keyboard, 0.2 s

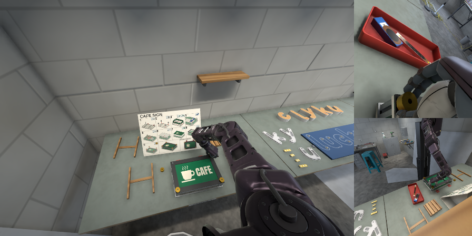R 216 710 431, 0 100 0, 93 0 -36, 24, tips 14 21 105, 21 56 105, 6 58 106, -8 35 48, -18 35 43. Base. Head -28 42. Camera 1606, 0 67 74, 100 0 0

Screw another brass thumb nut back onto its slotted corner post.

> q22 z3 thumb -1 1 0
